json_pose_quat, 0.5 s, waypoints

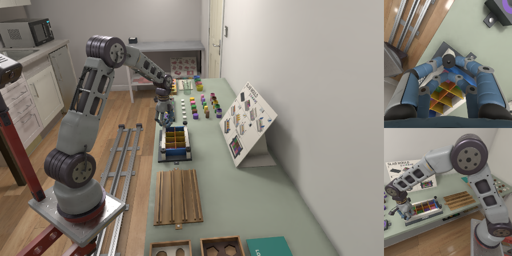R 882 30 64, 0 1 -100, 97 -25 0, 19, tips 18 -16 146, 18 20 146, -18 4 145, -18 -5 145. Base. Camera -8 -715 708, 73 47 -50, 54 -84 -1
{"arm": {"position": [0.882, 0.030, 0.064], "rotation": [0.003, -0.790, -0.613, 0.000], "gripper": 0.019, "thumb": [0.018, -0.016, 0.146], "index": [0.018, 0.020, 0.146], "middle": [-0.018, 0.004, 0.145], "ring": [-0.018, -0.005, 0.145]}, "base": [0.000, 0.000, 0.000]}

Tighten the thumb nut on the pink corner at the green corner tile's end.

{"arm": {"position": [0.877, 0.032, 0.065], "rotation": [0.003, -0.880, -0.475, -0.001], "gripper": 0.005, "thumb": [0.018, 0.013, 0.129], "index": [0.018, -0.021, 0.121], "middle": [-0.018, -0.034, 0.116], "ring": [-0.018, 0.032, 0.116]}}
